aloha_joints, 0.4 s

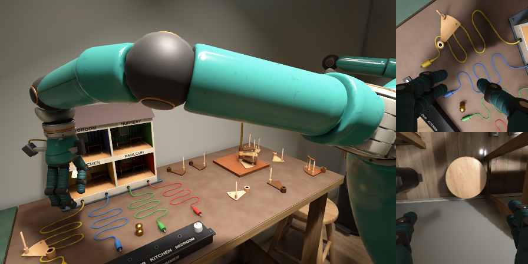R joints 93 95 -56 90 101 -98 -70, 498 -453 958, 0 0 -100, 0 100 0, 126, tips 0 -75 146, 12 74 147, -12 74 147. L joints 125 99 -120 59 -63 80 -52, 466 651 903, -1 0 -100, 85 -53 0, 42, tips 0 30 146, 12 -29 147, -12 -29 147. Torso joints 390. Base. Camera -67 642 1183, 81 -51 -29, -54 -84 -2
[2.189, 1.720, -2.089, 1.032, -1.105, 1.396, -0.909, 0.33, 0.000, 0.030, 0.146, 0.012, -0.029, 0.147, -0.012, -0.029, 0.147, 1.615, 1.664, -0.973, 1.574, 1.757, -1.703, -1.219, 1.00, 0.000, -0.075, 0.146, 0.012, 0.074, 0.147, -0.012, 0.074, 0.147, 0.390, 0.000, 0.000, 0.000]

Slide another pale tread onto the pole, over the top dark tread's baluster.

[1.921, 1.629, -2.078, 0.722, -0.888, 1.337, -1.193, 0.33, 0.000, 0.030, 0.146, 0.012, -0.029, 0.147, -0.012, -0.029, 0.147, 1.614, 1.665, -0.974, 1.574, 1.757, -1.703, -1.219, 1.00, 0.000, -0.075, 0.146, 0.012, 0.074, 0.147, -0.012, 0.074, 0.147, 0.390, 0.000, 0.000, 0.000]
